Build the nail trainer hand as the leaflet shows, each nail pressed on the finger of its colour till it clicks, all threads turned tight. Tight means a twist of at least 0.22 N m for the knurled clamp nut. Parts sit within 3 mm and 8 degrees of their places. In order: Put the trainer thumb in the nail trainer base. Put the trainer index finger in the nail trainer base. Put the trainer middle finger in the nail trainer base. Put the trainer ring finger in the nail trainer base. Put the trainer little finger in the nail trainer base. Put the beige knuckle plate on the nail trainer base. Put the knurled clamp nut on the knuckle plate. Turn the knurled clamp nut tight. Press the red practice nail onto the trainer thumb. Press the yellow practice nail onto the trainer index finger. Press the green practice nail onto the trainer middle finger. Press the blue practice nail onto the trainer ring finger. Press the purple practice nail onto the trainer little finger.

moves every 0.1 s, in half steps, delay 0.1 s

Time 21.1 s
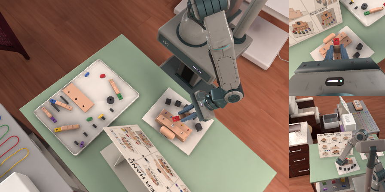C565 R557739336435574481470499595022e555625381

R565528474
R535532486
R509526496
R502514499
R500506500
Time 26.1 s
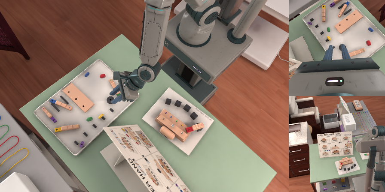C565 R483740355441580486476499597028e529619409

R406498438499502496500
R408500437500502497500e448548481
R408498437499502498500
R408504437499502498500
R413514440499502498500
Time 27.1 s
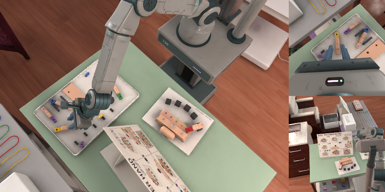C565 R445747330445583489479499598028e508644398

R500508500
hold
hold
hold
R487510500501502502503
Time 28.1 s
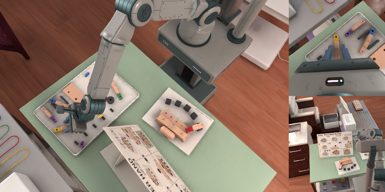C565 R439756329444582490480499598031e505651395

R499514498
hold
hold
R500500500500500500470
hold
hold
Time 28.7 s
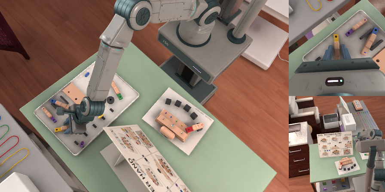C565 R438759329444582490480498598023e504654394

hold
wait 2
R501478502
R502456503
R513428508500498500500
R528420517500496500500
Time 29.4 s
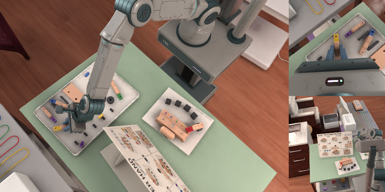C565 R439753329444582490480499598018e504651396

R550430533500492500500
R568452544500490500500
R581476552502490499500
R585490554502490499500e544440532
R589500556502490499500e542446529
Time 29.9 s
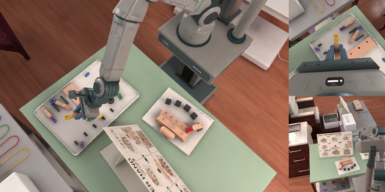C565 R453740339445582486472498596018e514633404

R589502553499490498500
R592500549499488498500
R594500545502488499500
R592500539502488499500
R593500531502486499500
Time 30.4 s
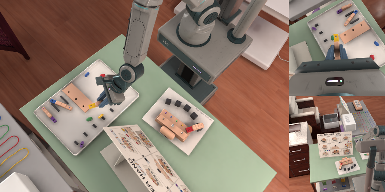C565 R476740351446582480463499593018e524621411

R590500520500486500500
R590500510500486500500
R589500496500488500500
R590498483502486499500
R594498475500486497500
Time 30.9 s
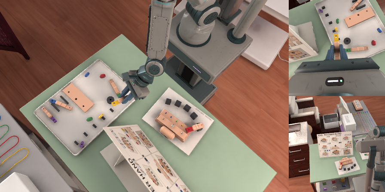C565 R498740354449582474452499588018e533615413

R597498470499486498500
R602500466500488500500e522500476
R607500463500488500500e522502469
R610500460500488500500
R610498457499488498500
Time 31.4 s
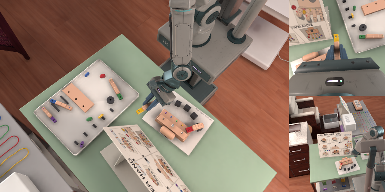C565 R523739347453582468443499582018e539614408

R610500460502488499500
R608498464502490499500
R607498470500490500500
R604500475499490498500
R598510487499492498500
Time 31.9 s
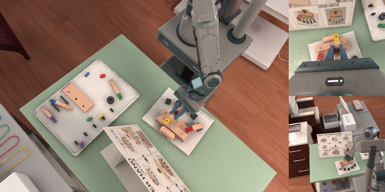C565 R550739338456582464435499576018e547616397

R584518499500494500500
R559528509e509526456
R530530510e497528462
R509526508
R502514503
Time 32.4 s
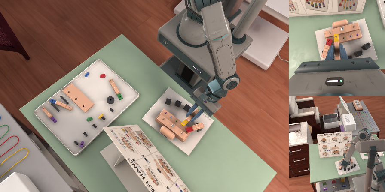C565 R565744338457582462433499574018e551621387

R501508502
hold
hold
hold
hold
R498504501500502500500
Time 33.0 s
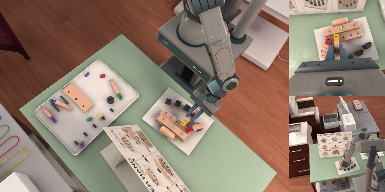C565 R566746339457582462433499574018e551623385

R498508501
R498512501
R500512500
R500512500
R500512500
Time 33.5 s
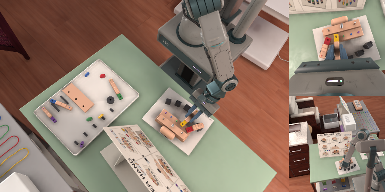C565 R565748339457582462433499574018e550624383

R500514500
R501514502
R500510500
hold
hold
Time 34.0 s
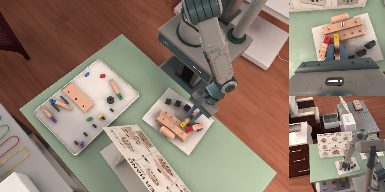C565 R566751338457582462433500574018e550627380

R497502502501500502510
R497502502501500502505
hold
hold
hold
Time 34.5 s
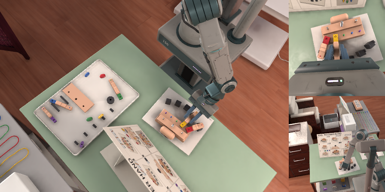C565 R565751339456582462433499574023e550627380

hold
R500478500
R496456501500498497500
R475444496500490497500
R451450492502480496500
R426470481504470495500
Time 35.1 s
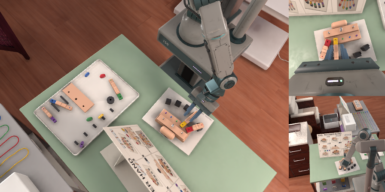C565 R562743338459582461430499572023e550621387

R410488480504466495500
R398498497505462496500
R396500521505460496500
R397498542506458495500
R398500554506456495500
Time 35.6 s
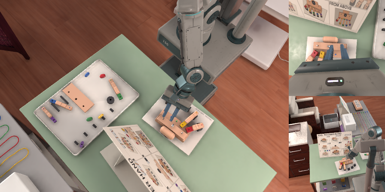C565 R540741338476586455412499547023e541614405

R403500560508454497500
R410502570509452498500
R421500574509452498500
R430500577510452497500
R439500575509454498500
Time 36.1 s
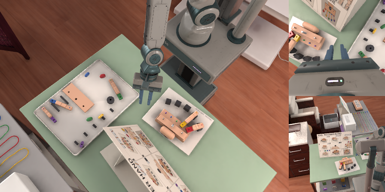C565 R517741354496590456400500508023e531613424

R442502573510456500500
R440502567508458501500
R434500559508458501500
R428502554508460501500
R423504550508464501500
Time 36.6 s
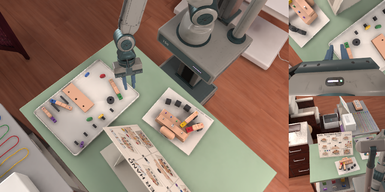C565 R502741371512593464405500470023e526615433

R425518546507470502500
R430530540507474502500
R452540526504484502500
R474540512
R492530503
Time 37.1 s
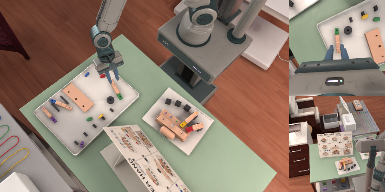C565 R486747380517594472413501450023e515622435

R500518500
hold
R500504500
hold
hold
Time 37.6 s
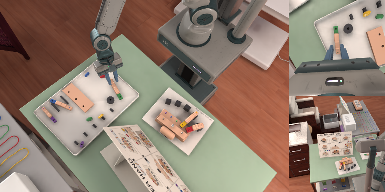C565 R485751380517594472413501450023e512625435

hold
R508508487500500500508
R514518475498500501500
R516528471
R512532479
R506532488
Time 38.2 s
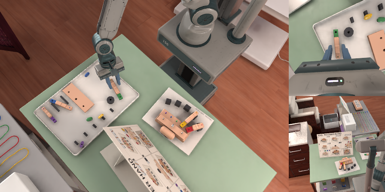C565 R487754376517594471413500450031e511627432

R502526496
hold
R500504500
hold
hold
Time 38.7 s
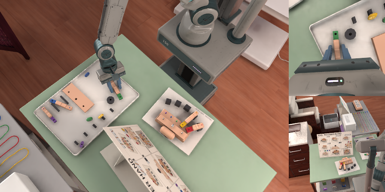C565 R488759375517594471413500450031e508630430

hold
R500500500500500500470
hold
R500500500
hold
hold
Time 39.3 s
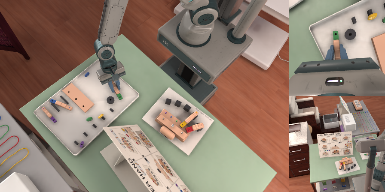C565 R488759375516594471413500450019e508630430

hold
R500478500
R502454499497500500500
R510428493489510496500
R522420486481518492500e536464558
R534424479476526488500
R547436472474528489500
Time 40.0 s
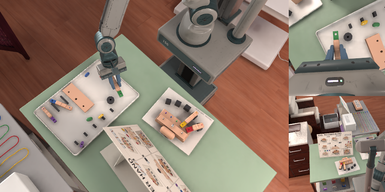C565 R490747373517592464410499456019e514623436

R556456461476530491500
R558472454478532494500
R556488451488536497500
R553494448494538499500
R554498442500540500500
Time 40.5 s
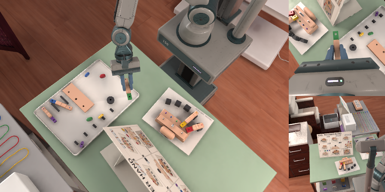C565 R503737364510583445402499482019e519619447

R554500442504540499500
R559500446507538500500
R571500447509538498500
R578500451510538497500
R585498457512538496500
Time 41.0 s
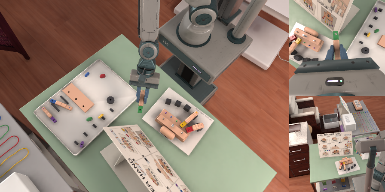C565 R518737351492585448401500515019e524616434

R591498462513536498500
R599498469514536495500
R605502477515536494500
R608506484514536492500
R607520500514532492500
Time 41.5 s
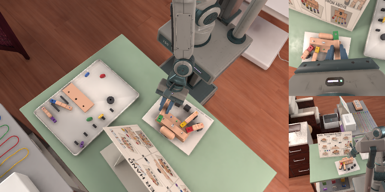C565 R540736342480590462411499546019e541611414

R596534515513528490500
R564542522508518494500
R532542519
R508530511
R499518506
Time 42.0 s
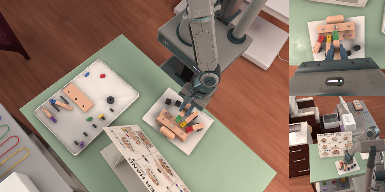C565 R560744345478594474422499562019e544616400

hold
R500504500
hold
hold
hold
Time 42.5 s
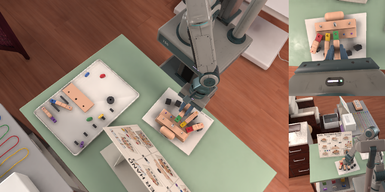C565 R560747346478594474422499562019e543617398

R501502502
R501506502
R501510502
R501512502
R501514502502498499500
R500514500
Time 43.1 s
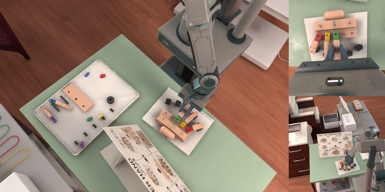C565 R560748346478594474422499562019e542619396

R500514500e486514488
R500512500
R500508500
hold
hold
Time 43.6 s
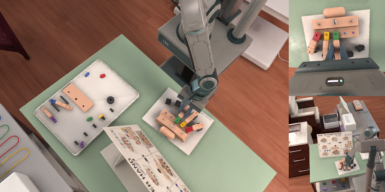C565 R560751346479594474421499561019e540621394

R500504500500500500510
R500504500500500500505
hold
hold
hold
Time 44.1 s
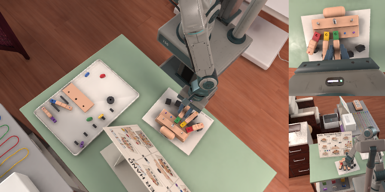C565 R560752346479594474421499562024e539622393

hold
R500476500
R493454500500502500500
R462442503500510500500
R426452505502518499500
R396472505500524497500
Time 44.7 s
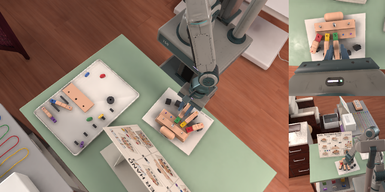C565 R558745346478594475423499563024e543616400

R383490507502528496500
R379498508502532496500
R377500509503534498500e448516524
R378500511503536498500
R378502511502538496500
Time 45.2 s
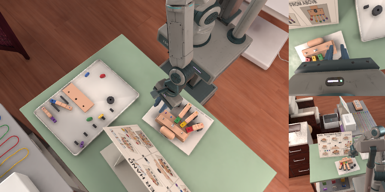C565 R530741348476595483441499580024e535615410

R380500510502540496500
R382500509502540496500
R382500509502542496500
R380500510501542494500
R382500509501540494500
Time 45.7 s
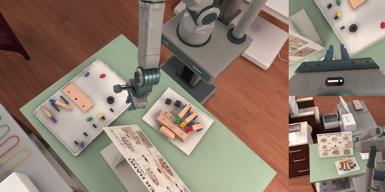C565 R500741350475597493471499596024e522622415

R383500510501540494500
R382500509499540496500
R382500509499538496500
R382500509499536496500
R383500507499534496500
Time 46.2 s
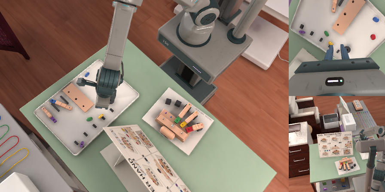C565 R471741351480598502506499600024e509632416

R382500509499532498500
R384502509499530498500
R390514507499524498500
R402528506499518498500
R434538505500510500500
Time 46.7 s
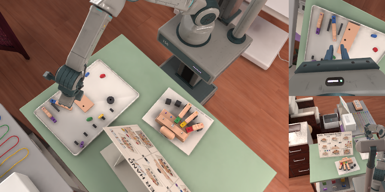C565 R442742353484599506532499595024e498647414

R467538502
R492528499
R497516500
R499508498
hold
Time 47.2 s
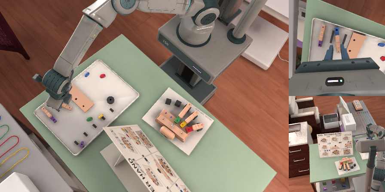C565 R433750353485599507536499593024e494657411

hold
hold
hold
R490516507500500497505
R482532513
R484542515
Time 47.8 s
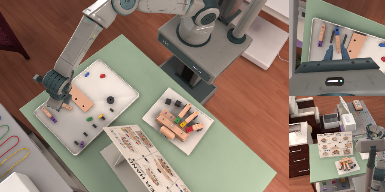C565 R433751353485599507536499593029e493658411

R490532507
R497518502
hold
R500500500
hold
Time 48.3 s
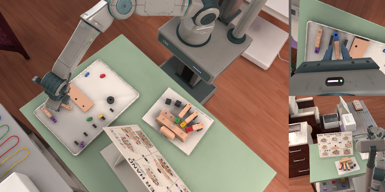C565 R430758356486599507536499593029e491663411

hold
R500500500500500500472
hold
hold
hold
